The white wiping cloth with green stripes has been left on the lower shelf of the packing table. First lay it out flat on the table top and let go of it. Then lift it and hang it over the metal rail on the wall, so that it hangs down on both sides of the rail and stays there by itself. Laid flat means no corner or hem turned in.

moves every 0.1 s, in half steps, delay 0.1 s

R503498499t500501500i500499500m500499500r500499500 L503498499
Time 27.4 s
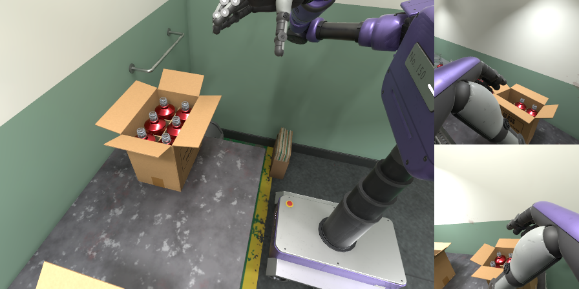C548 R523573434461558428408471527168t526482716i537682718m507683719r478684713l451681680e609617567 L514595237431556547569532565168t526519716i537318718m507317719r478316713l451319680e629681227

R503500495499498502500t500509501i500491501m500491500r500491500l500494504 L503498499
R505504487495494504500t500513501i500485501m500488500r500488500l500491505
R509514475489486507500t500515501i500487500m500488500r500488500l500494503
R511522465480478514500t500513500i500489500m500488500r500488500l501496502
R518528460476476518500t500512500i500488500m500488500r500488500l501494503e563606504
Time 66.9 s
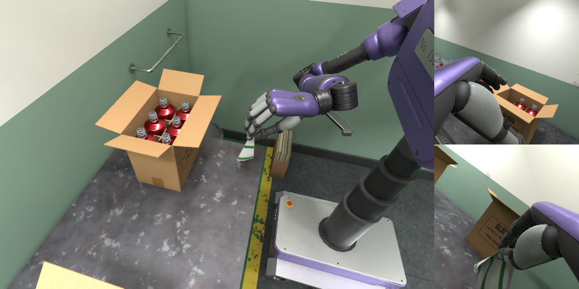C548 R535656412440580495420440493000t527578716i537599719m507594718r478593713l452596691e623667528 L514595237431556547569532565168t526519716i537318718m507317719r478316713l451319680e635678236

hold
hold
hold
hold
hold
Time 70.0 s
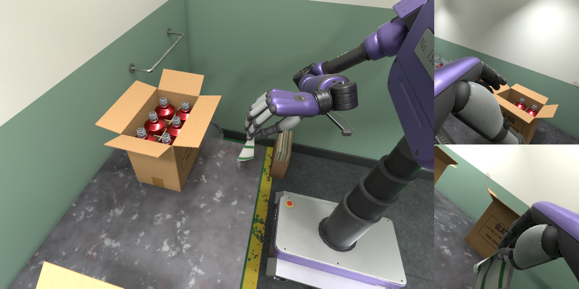C548 R535656412440580495420440493000t527578716i537599719m507594718r478593713l452596691e623667528 L514595237431556547569532565168t526519716i537318718m507317719r478316713l451319680e635678236

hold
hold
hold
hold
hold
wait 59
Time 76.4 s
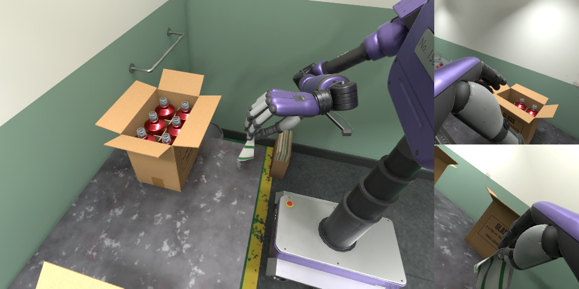C548 R535656412440580495420440493000t527578716i537599719m507594718r478593713l452596691e623667528 L514595237431556547569532565168t526519716i537318718m507317719r478316713l451319680e635678236

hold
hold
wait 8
R501498505499502502500
R501498514499504502500
R499500530498506503500
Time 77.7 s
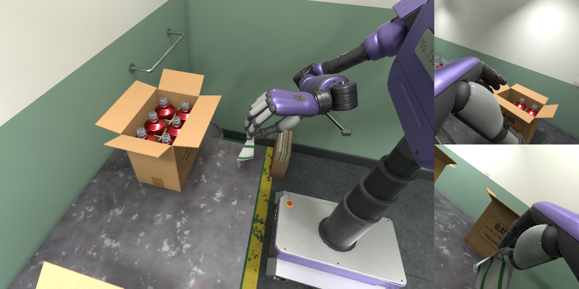C548 R535656413440580496421439495000t527578716i537599719m507594718r478593713l452596691e623667528 L514595237431556547569532565168t526519716i537318718m507317719r478316713l451319680e635678236

R497500542497510505500e521496535
R496500560495514504500e529496546
R493500577494516506500e538496550
R491500592495520509500e546496556
R491498601494524510500e551494557
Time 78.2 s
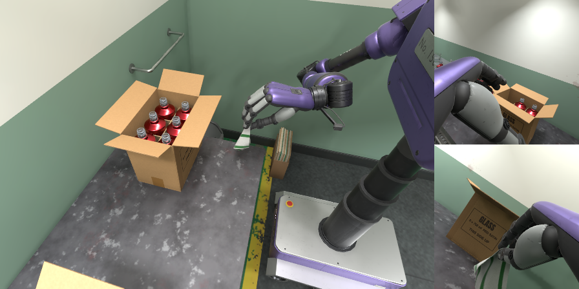C548 R533656429436577499423436506000t527578716i537599719m507594718r478593713l452596691e630668536 L514595237431556547569532565168t526519716i537318718m507317719r478316713l451319680e635678236

R490498607494524510500e552490555
R489500609495524509500e548490553
R481498609495524509500e541486549
R474494605497522510500e531478546
R467488598499518506500e521470544
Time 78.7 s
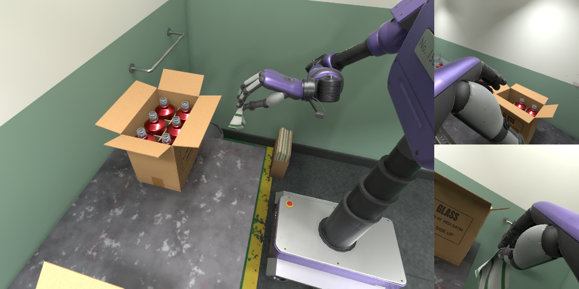C548 R528655459430571507433431526000t527578716i537599719m507594718r478593713l452596691e645666551 L514595237431555547569532565168t526519716i537318718m507317719r478316713l451319680e635679236

R457482595498514503500e510466543
R446474591499510502500e500458544
R436470588500506500500e493450544
R427462583499502497500e485444542
R423458578500500496500e482442540
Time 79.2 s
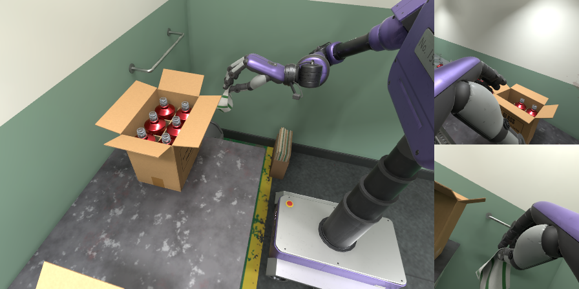C548 R513650485430571511435431533000t527578716i537599719m507594718r478593713l452596691e650655565 L514595237431555547569532565168t526519716i537318718m507317719r478316713l451319680e635679236

R420458576500498496500e480442535
R421456574499496497500e480446530
R421456574499496497500e481450526
R421456574498496499500e477452519
R420454576500498500500e475454516
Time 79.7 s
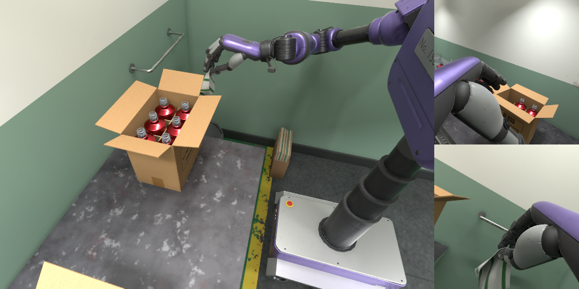C548 R491640505436576508429437531000t527578716i537600719m507594718r478593713l452596691e646638576 L514595237431555546569532565168t526519716i537318718m507317719r478316713l451319680e635679236

R421458574500496500500e472458509
R422456573498496499500e470462504
R424458572498496499500e466466499
R431460564499498502500e465470496
R440466556499498502500
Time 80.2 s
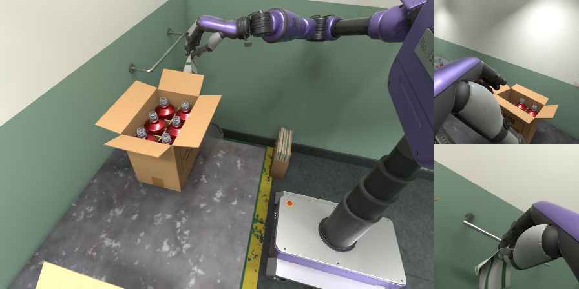C548 R469631525441580504423442528000t527578716i537600719m507594718r478593713l452596691e639623581 L514595237431555546569532565168t526519716i537318718m507317719r478316713l451319680e635679236

R453470542
R465476533500500504500
R479484520
R489488512
R496494502502502504500
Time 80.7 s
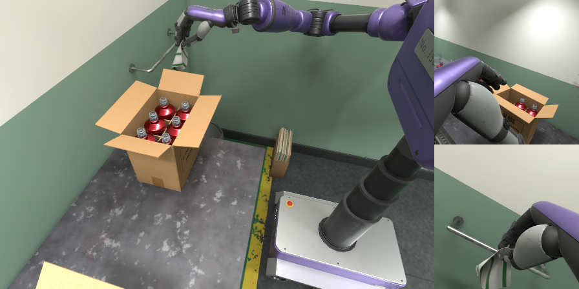C548 R458625535442581502422443527000t527578716i537600719m507594718r478593713l452596691e635616581 L514595237431556547569532565168t526519716i537318718m507317719r478316713l451319680e635679236

hold
hold
hold
hold
hold
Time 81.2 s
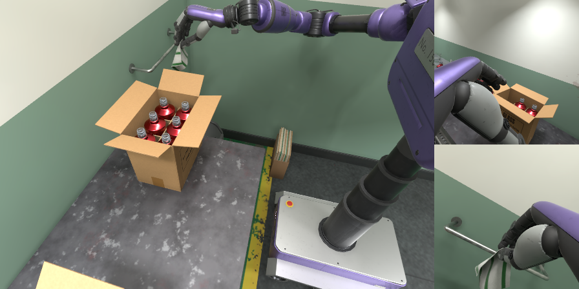C548 R458625535441580504423442527000t527578716i537600719m507594718r478593713l452596691e634617581 L514595237431556547569532565168t526519716i537318718m507317719r478316713l451319680e635678236

hold
R503498499
hold
hold
hold
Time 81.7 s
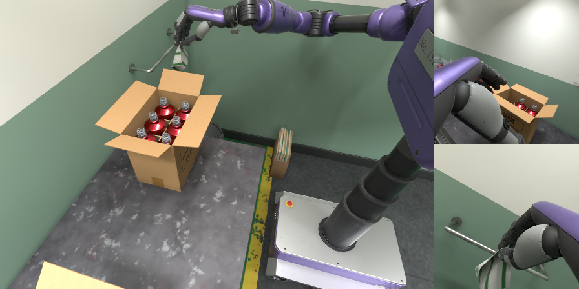C548 R458625535441580504423442527000t527578716i537600719m507594718r478593713l452596691e634617581 L514595237431556547569532565168t526519716i537318718m507317719r478316713l451319680e635678236

hold
hold
hold
hold
hold
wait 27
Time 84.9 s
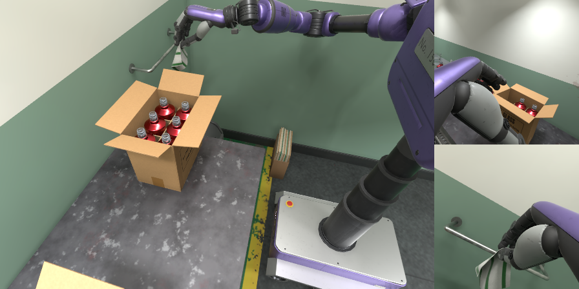C548 R458625535441580504423442527000t527578716i537600719m507594718r478593713l452596691e634617581 L514595237431556547569532565168t526519716i537318718m507317719r478316713l451319680e635678236

hold
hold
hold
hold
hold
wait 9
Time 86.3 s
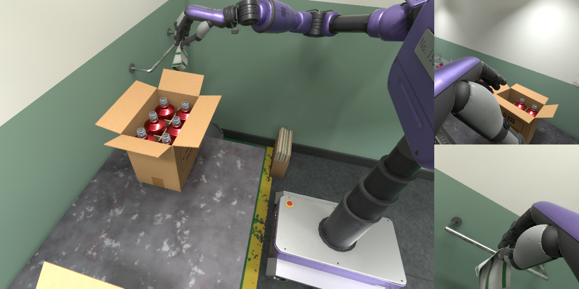C548 R458625535441580504423442527000t527578716i537600719m507594718r478593713l452596691e634617581 L514595237431556547569532565168t526519716i537318718m507317719r478316713l451319680e635678236

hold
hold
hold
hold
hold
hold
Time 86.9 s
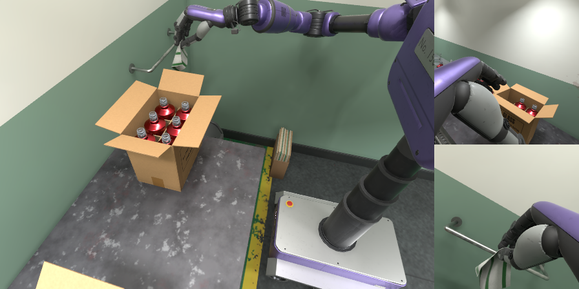C548 R458625535441580504423442527000t527578716i537600719m507594718r478593713l452596691e634617581 L514595237431556547569532565168t526519716i537318718m507317719r478316713l451319680e635678236

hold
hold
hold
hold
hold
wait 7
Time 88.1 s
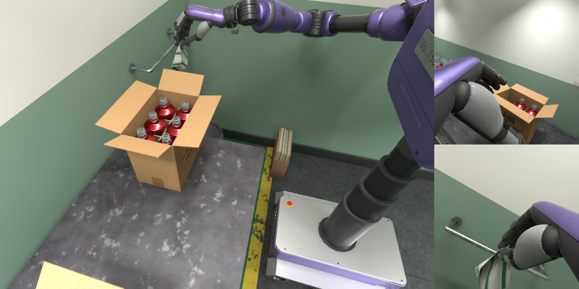C548 R458625535441580504423442527000t527578716i537600719m507594718r478593713l452596691e634617581 L514595237431556547569532565168t526519716i537318718m507317719r478316713l451319680e635678236

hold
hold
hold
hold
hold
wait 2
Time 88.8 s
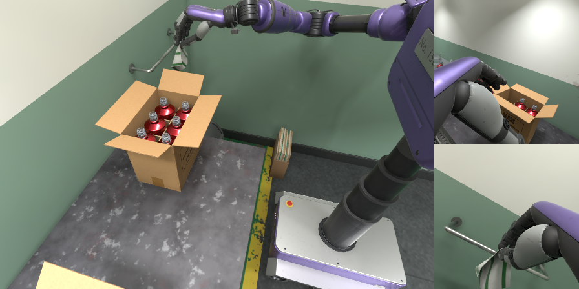C548 R458625535441580504423442527000t527578716i537600719m507594718r478593713l452596691e634617581 L514595237431556547569532565168t526519716i537318718m507317719r478316713l451319680e635678236

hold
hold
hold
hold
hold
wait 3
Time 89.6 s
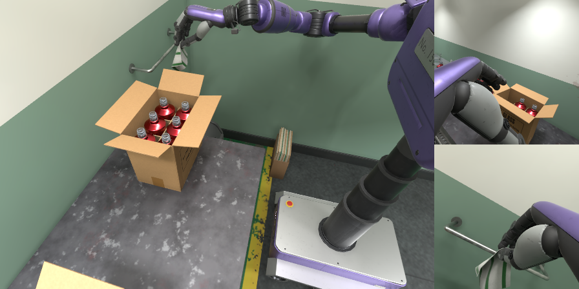C548 R458625535441580504423442527000t527578716i537600719m507594718r478593713l452596691e634617581 L514595237431556547569532565168t526519716i537318718m507317719r478316713l451319680e635678236

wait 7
R497498501
R489500503498504499500
R479500504498508499500
R470502504500510500500
R463502509500512500500
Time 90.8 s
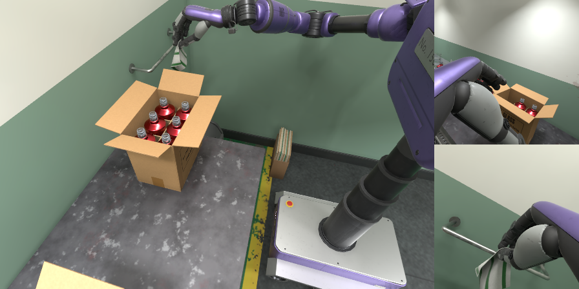C548 R455626536441581504423443529000t527578716i537600719m507594718r478593713l452596691e631617579 L514595237431556546569532565168t526519716i537318718m507317719r478316713l451319680e635678236

R457502510500514500500e438502455
R455498511502512501500
R460498509502510501500
R465498510
R466494511
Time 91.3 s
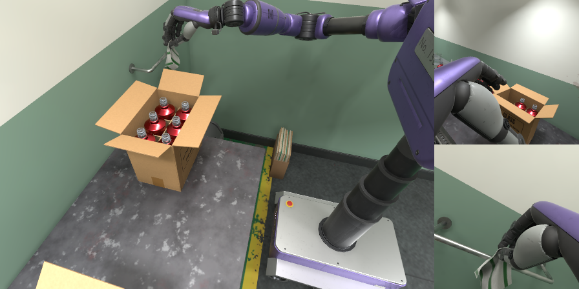C548 R443627539444582510425445537000t527578716i537600719m507594718r478593713l452596691e620617571 L514595237431556546569532565168t526519716i537318718m507317719r478316713l451319680e635678236

R469494510501500503500
R472494509501498503500
R473494510
R473492510500498504500
R477494508500496504500e474494481
